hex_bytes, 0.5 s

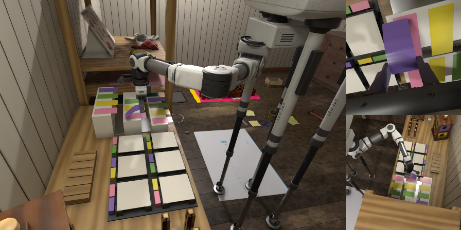R -128 507 828, -1 100 0, -20 0 98, 50. Base. Camera 659, 2 55 83, 100 -4 0

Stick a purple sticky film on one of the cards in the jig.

86120D8A980080080097C800800800
